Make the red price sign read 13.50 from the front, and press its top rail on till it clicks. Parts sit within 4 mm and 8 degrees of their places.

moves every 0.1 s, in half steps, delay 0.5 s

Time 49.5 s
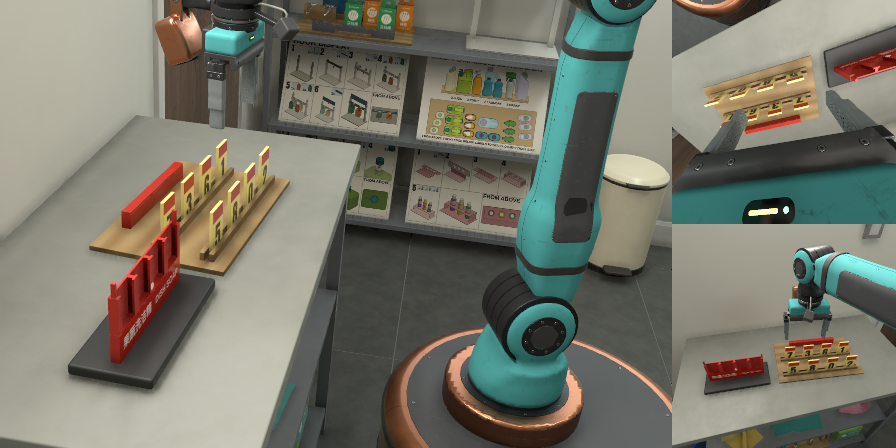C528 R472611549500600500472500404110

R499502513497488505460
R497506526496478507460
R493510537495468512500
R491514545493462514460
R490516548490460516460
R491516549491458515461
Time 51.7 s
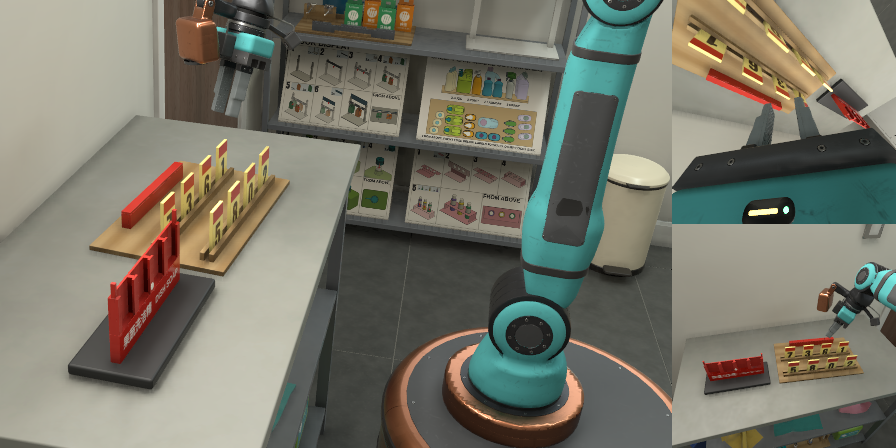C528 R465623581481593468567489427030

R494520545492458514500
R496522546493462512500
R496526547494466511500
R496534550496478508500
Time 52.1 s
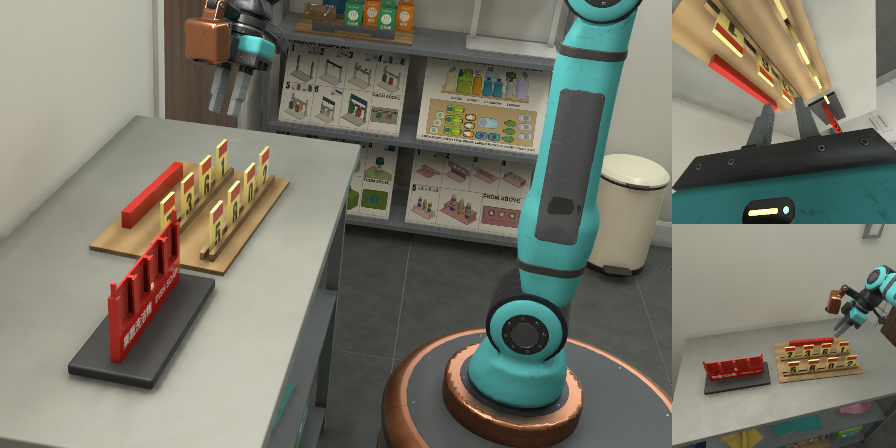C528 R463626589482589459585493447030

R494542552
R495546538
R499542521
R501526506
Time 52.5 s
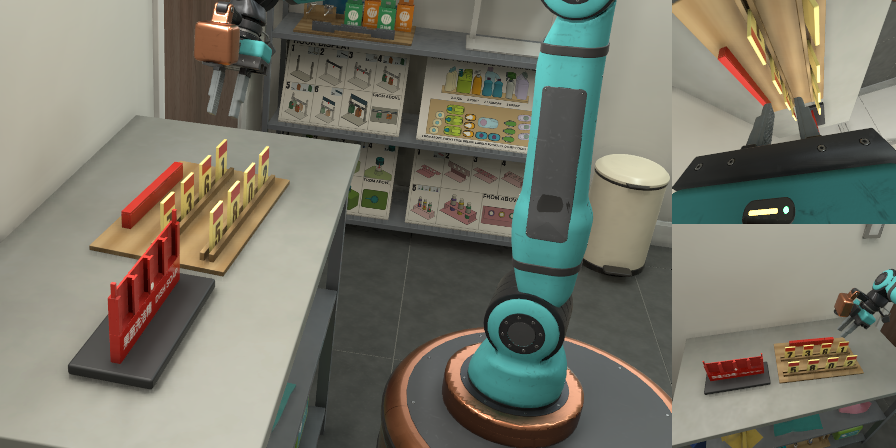C528 R462630597486586450595499470030

R502510501
hold
hold
hold
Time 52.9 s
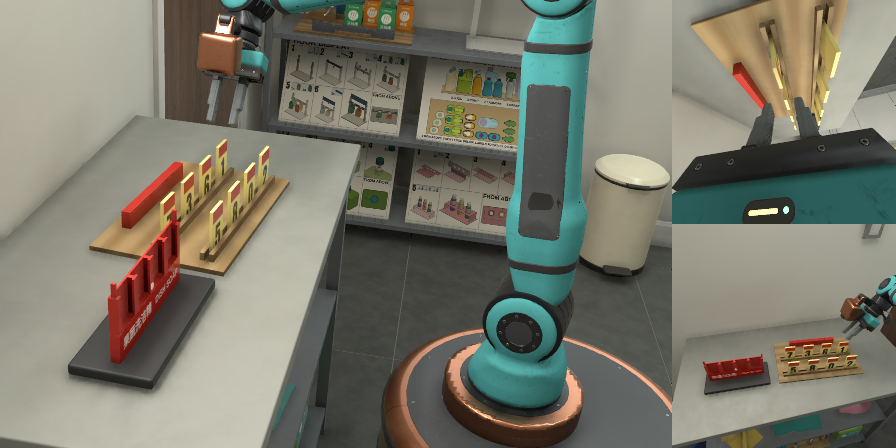C528 R461637605487585448597500477030

hold
hold
R501496498
hold
hold
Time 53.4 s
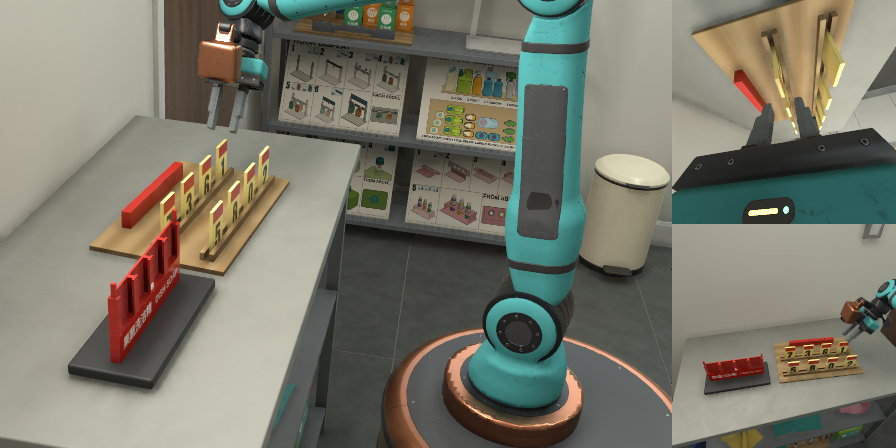C528 R461640606487585448597500476030

hold
R501506498
R501518498
R501534498
R502544500
R502544500
R500534500
R502520500
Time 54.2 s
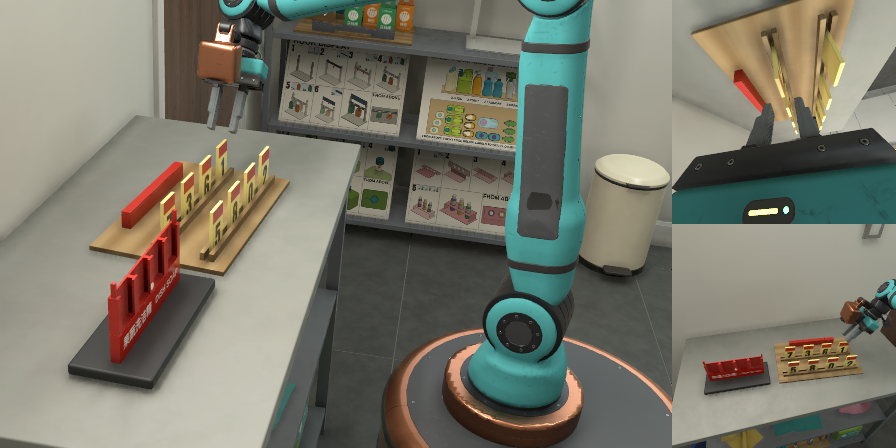C528 R461640605487585449597500476030

hold
hold
hold
R500496498500500500470
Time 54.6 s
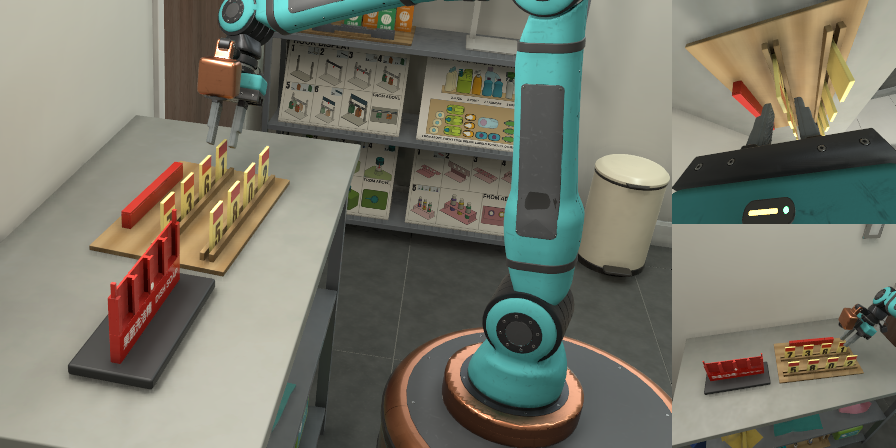C528 R461648605487585448597500477030

hold
hold
R502498500
R502496500
R502484500
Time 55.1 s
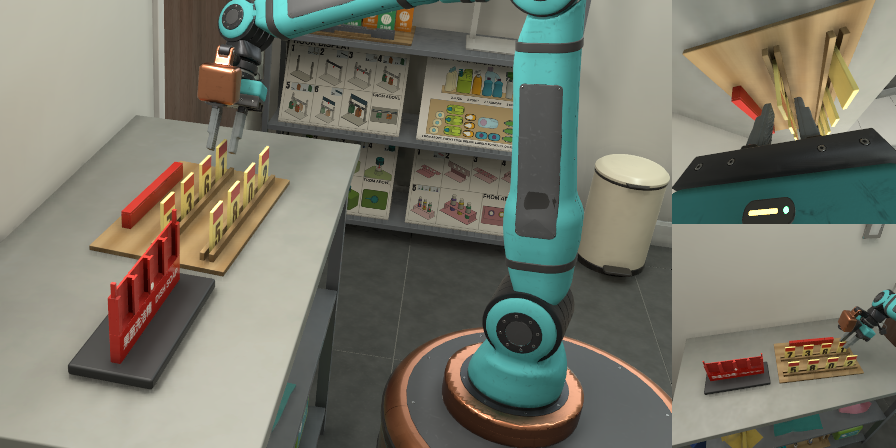C528 R461650605487585448597500476030

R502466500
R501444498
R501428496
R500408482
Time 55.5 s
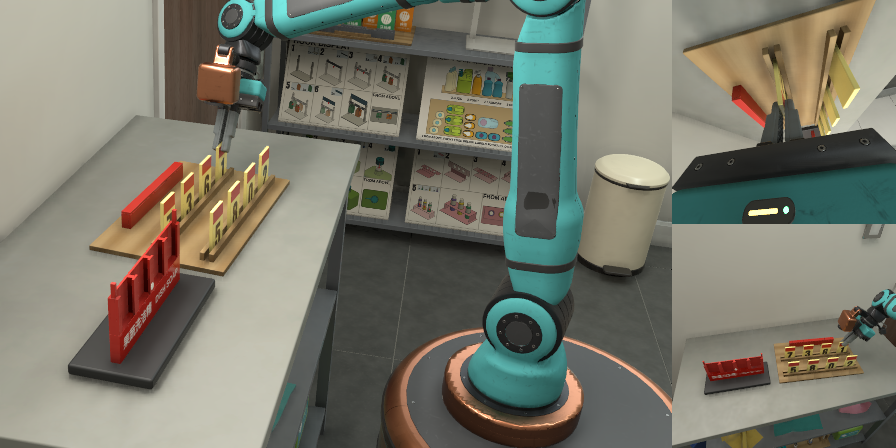C528 R461650605487585448597500477005

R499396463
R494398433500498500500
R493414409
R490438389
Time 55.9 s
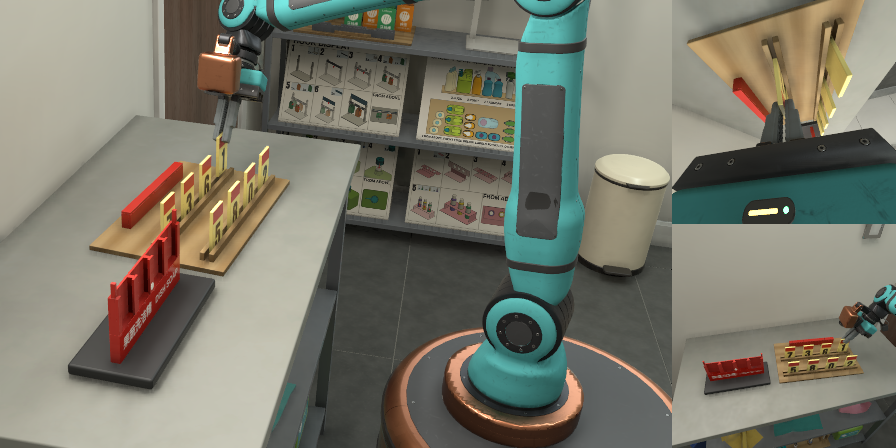C528 R461644605487585448597500476006

R490454379
R489470373498498500500
R488480369
R488486367
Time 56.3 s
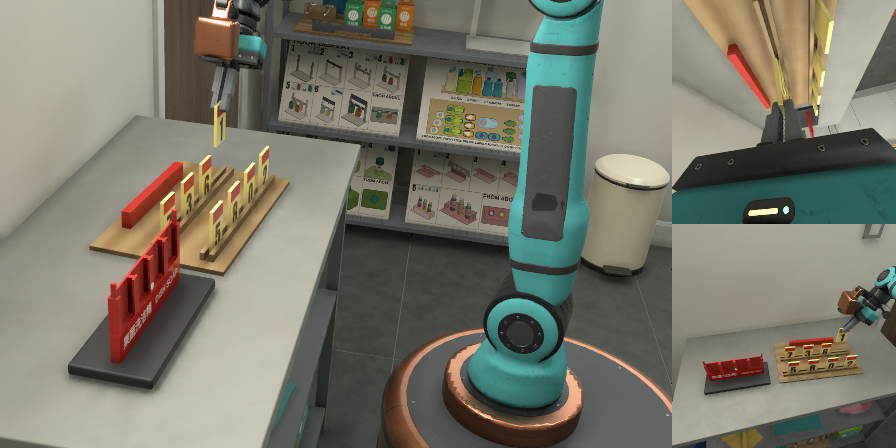C528 R460627598488585449597500477005

R489486367
R489486367498498500500
R487488368
R488488368
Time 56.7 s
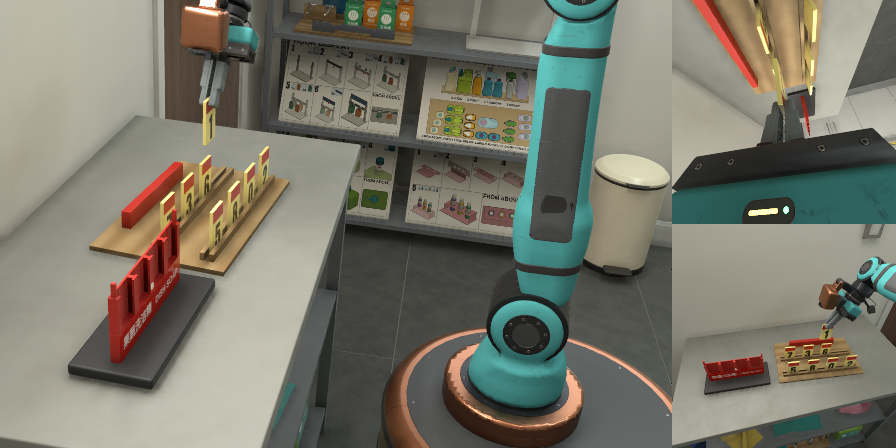C528 R458619577488585449597500478005

R488488368
R488488368498498502500
R489488370
R487488370
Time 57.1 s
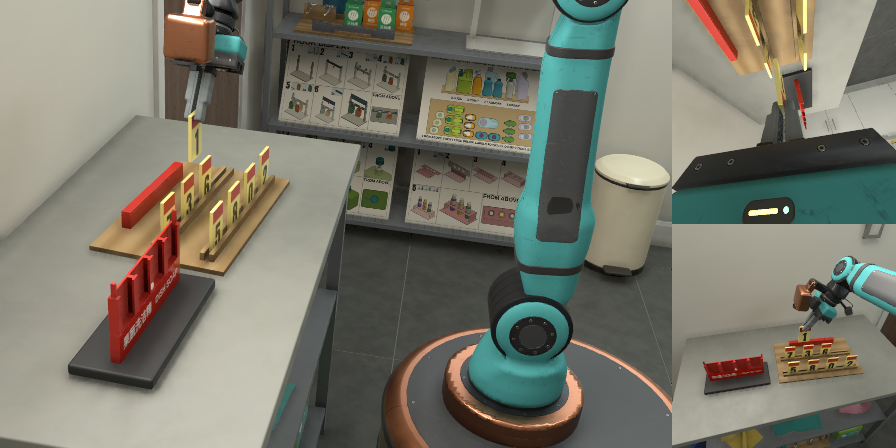C528 R456617554489585449598500479005

R488488370
R487488368498498500500
R488490370
R489490372
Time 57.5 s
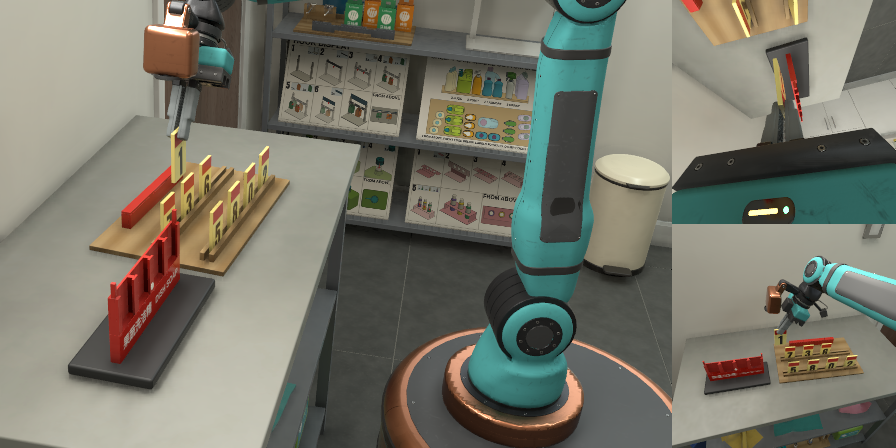C528 R453615530489585448598500479005

R488492378
R490492386
R490496394
R491502402498498500500
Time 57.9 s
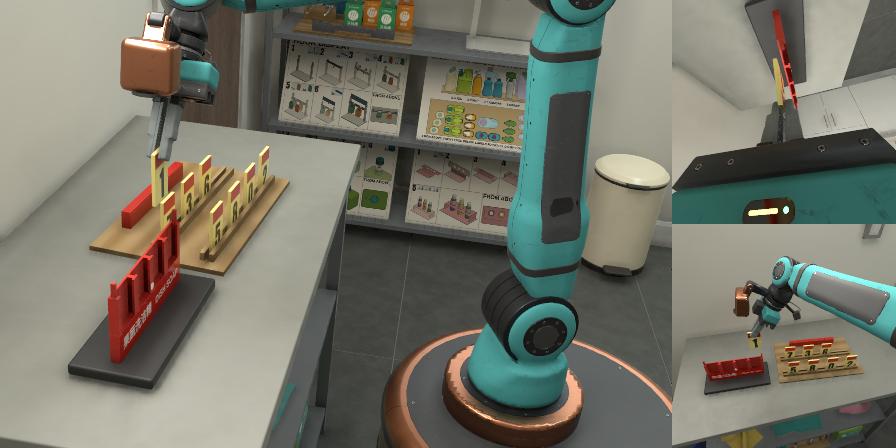C528 R451613507490585448598500480005

R493506414
R496516438
R499520462
R499518484
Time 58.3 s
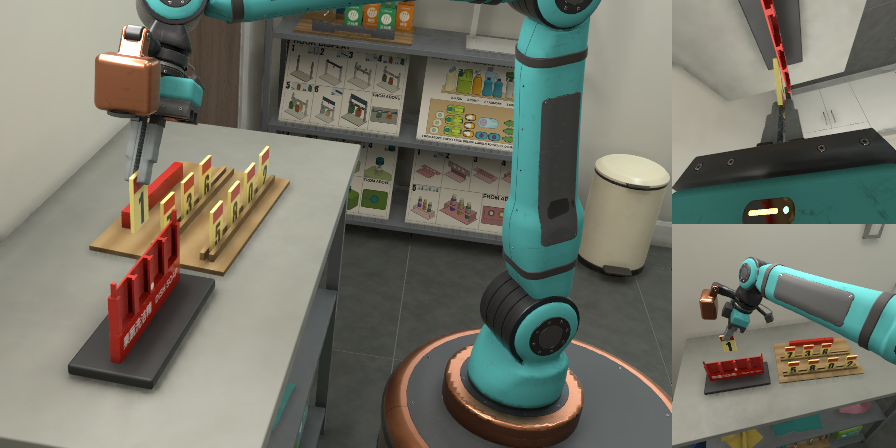C528 R448612486490585448598500481005

R501510494
hold
hold
hold
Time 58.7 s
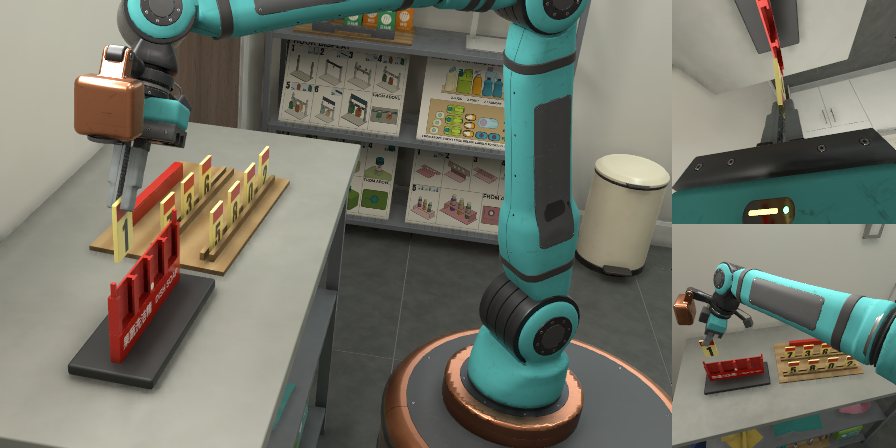C528 R447615472490585448598500482005

hold
hold
R503496504
hold
R505496503
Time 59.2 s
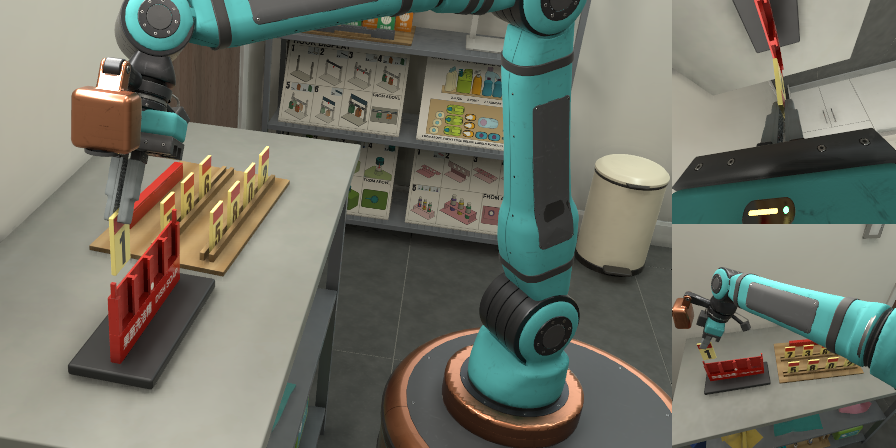C528 R447617470490584447598500481005

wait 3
R502508502
R502520502
R502530502
R502532500
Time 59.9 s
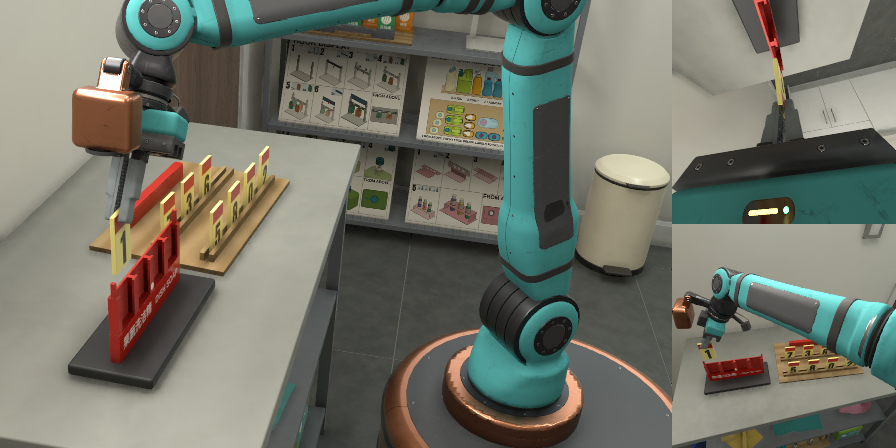C528 R447617470490584447598500481005

R502530500
R502530500
R502536502
R502542502
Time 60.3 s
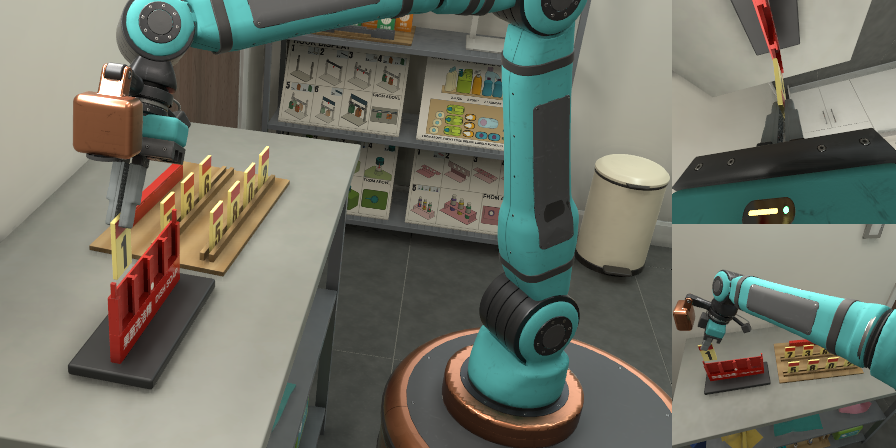C528 R447619470490584447598500481005

R502548502
R502548502
R502538502
R502528502
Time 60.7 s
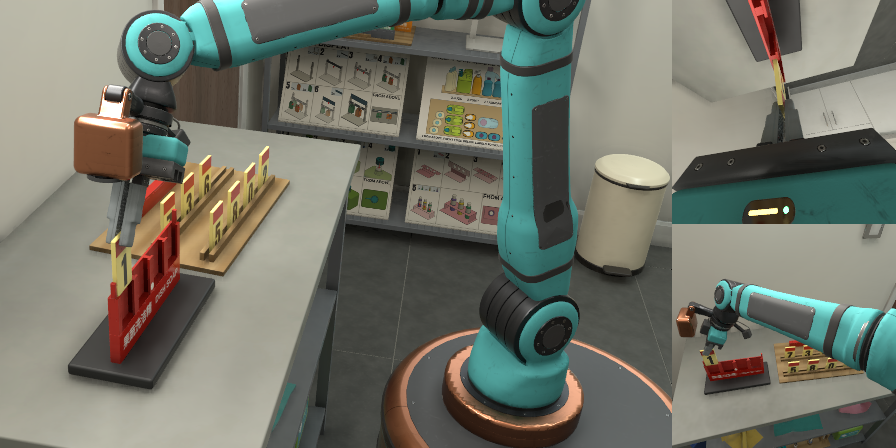C528 R447625470490584447598500481005

hold
R502504502
hold
hold
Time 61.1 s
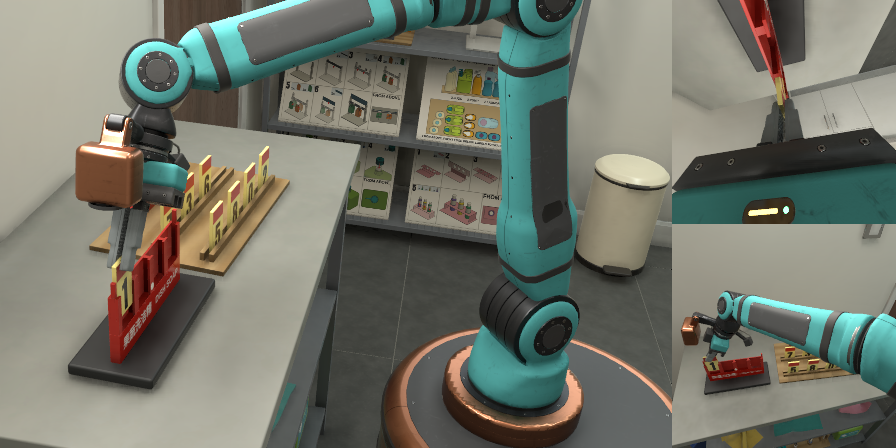C528 R447634470490584447598500482005

R502498502500500500525
hold
hold
hold
R502488500
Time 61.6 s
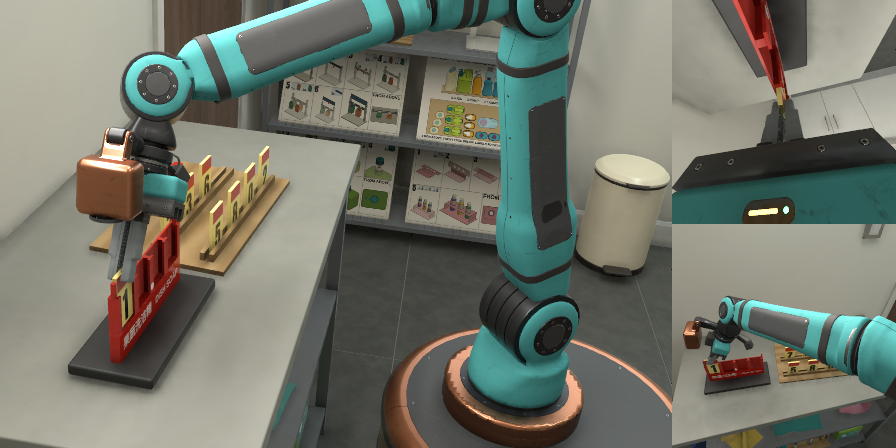C528 R447637470490584447598500481005

R502470500
R503452518
R505438550500502502500
R506442586
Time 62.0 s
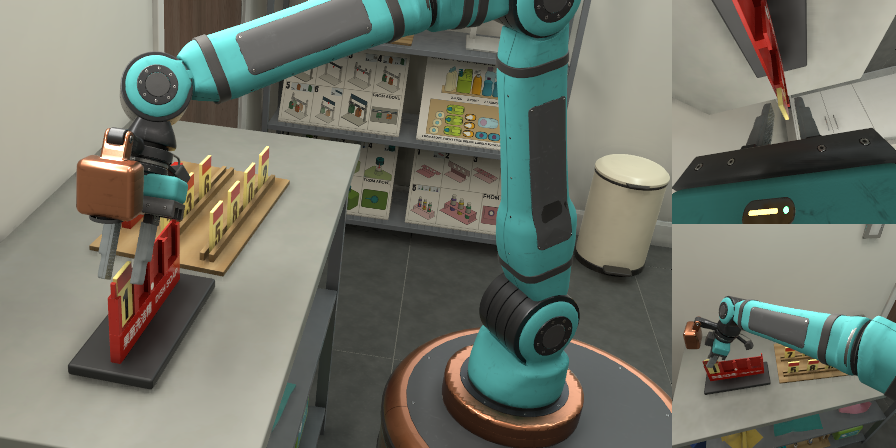C528 R447637470490585447598500481030

R507460615
R509484631500502500500
R508498637
R509504639
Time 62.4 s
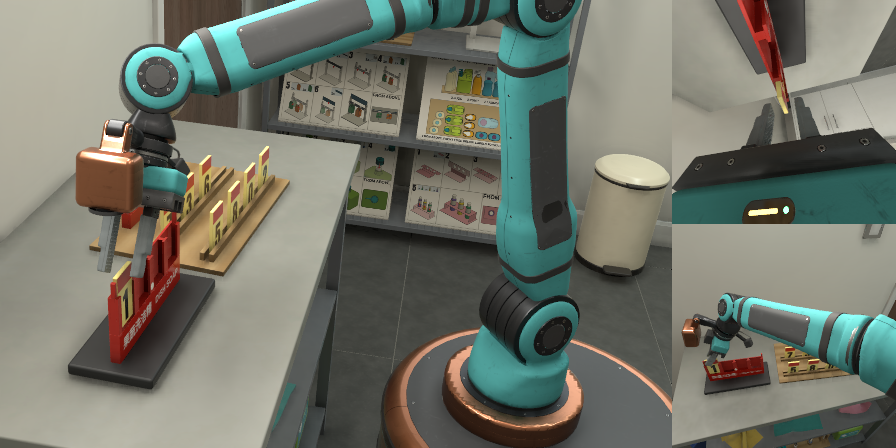C528 R447633471490585448598500482030

R509508639502502500500
R510510639
R510512639502504500500
R508512639
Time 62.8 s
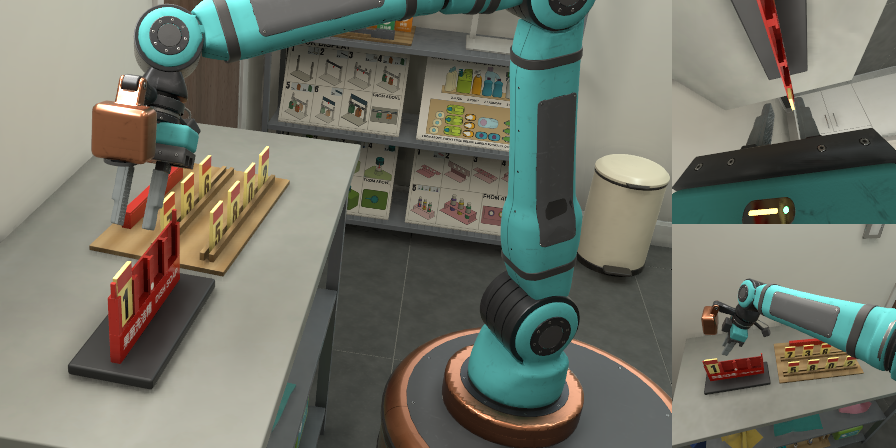C528 R448626488489584447598501480030

R509512639
R507512636500502500500
R509514631
R507514625502502500500
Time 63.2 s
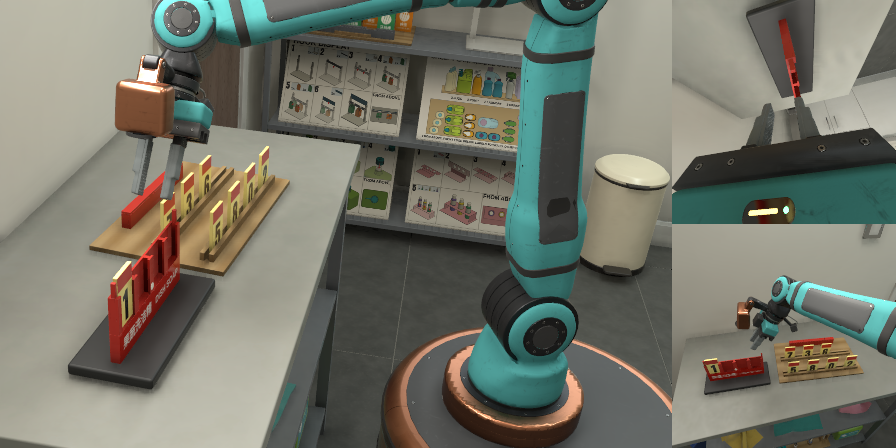C528 R449628512489584448598500479030

R508518617502502500500
R508524605
R507530591
R503536567
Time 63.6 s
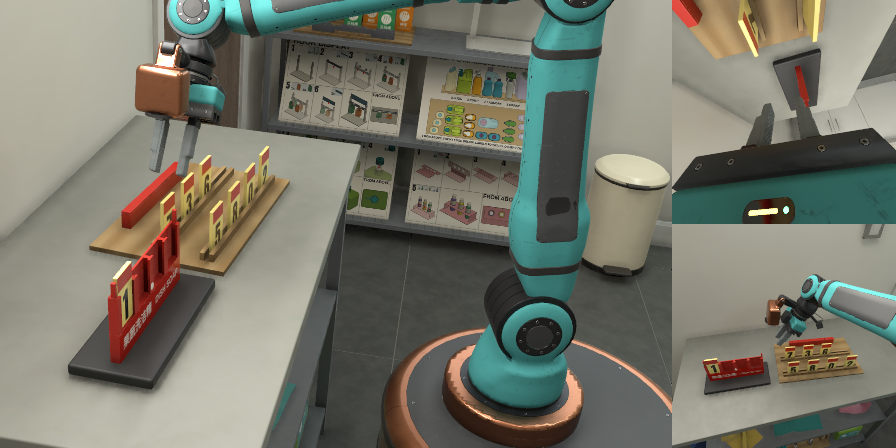C528 R450630537488584448598500478030

R501540541
R502534518
hold
R502506501
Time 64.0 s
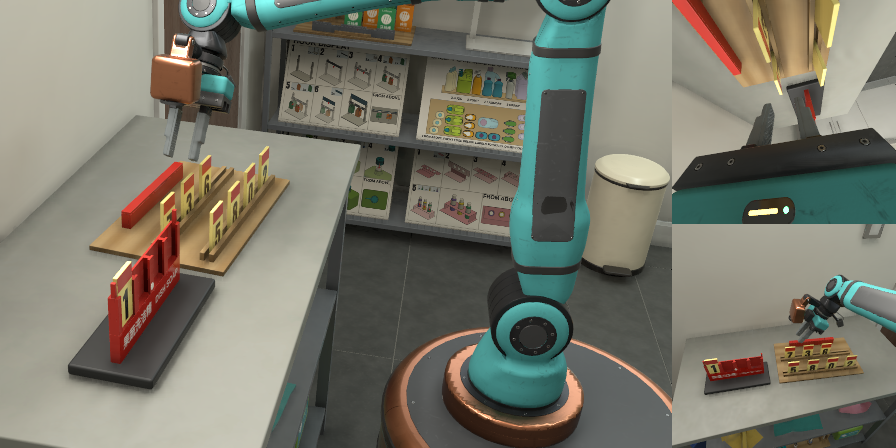C528 R451633557487584448597500477030

hold
hold
hold
hold
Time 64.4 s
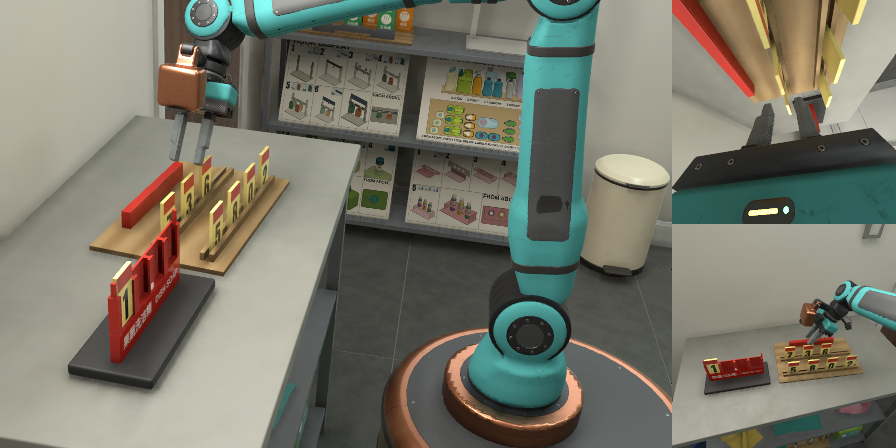C528 R451640566487584448597500477030

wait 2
R502506500
R502516500
R502530500
R502538500
R502538500
R502530500
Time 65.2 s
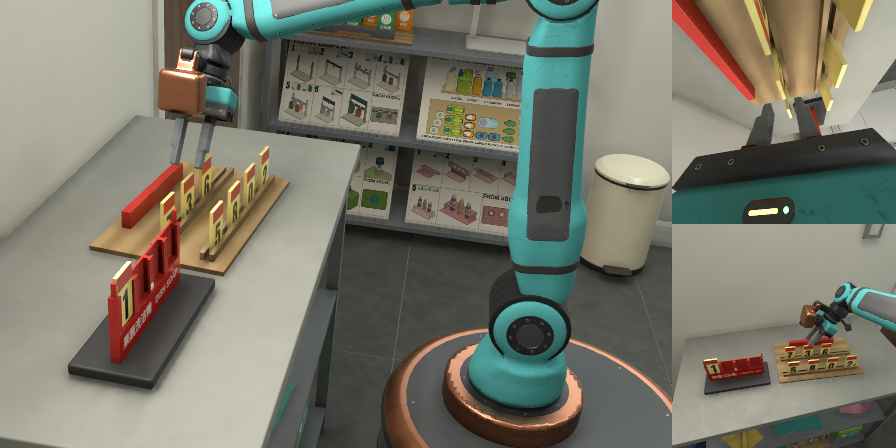C528 R451641567487585448597500477030

R502516500
hold
hold
hold
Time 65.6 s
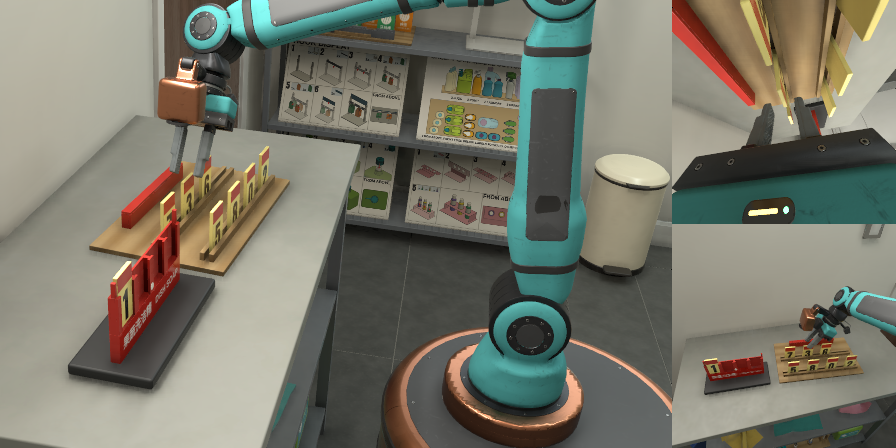C528 R451646566487585448597500477030

R502498500500500500470
hold
hold
hold
